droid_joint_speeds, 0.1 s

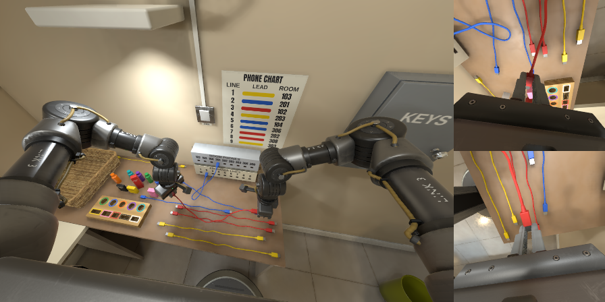R joints 86 12 -113 113 -69 -13 102, 403 -96 951, 0 0 -100, 100 -4 0, 10. L joints 89 33 -123 115 -70 -22 52, 444 301 939, 11 19 -98, -87 49 0, 14. Torso joints 874. Base. Camera 130 10 1572, 69 9 -72, 12 -99 0

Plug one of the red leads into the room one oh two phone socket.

[0.04, -0.06, 0.05, -0.04, -0.04, 0.07, 0.04, 1.00, 0.07, -0.03, 0.03, -0.02, 0.08, -0.06, -0.71, 1.00, 0.000, 0.000, 0.000, 0.00]
